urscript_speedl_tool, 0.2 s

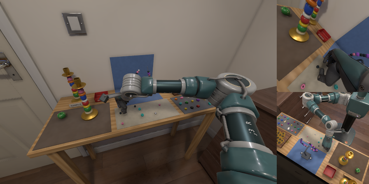R -91 378 395, 1 100 0, -53 0 85, 10, tips 17 29 106, 17 65 108, 7 44 74, -10 40 66, -21 39 59. Base. Head -18 33. Camera 401, 0 55 83, 100 0 0

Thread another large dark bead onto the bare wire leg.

speedl(in_tool([0.030, -0.005, 0.068, 0.00, 0.01, 0.04]), a=5)
rq_move(226)
set_thumb([0.000, 0.000, 0.000])
set_index([0.000, 0.000, 0.000])
set_middle([0.000, 0.000, 0.000])
set_ring([0.000, 0.000, 0.000])
set_little([0.000, 0.000, 0.000])
set_base([0.000, 0.000, 0.00])
set_head([0.00, 0.00])
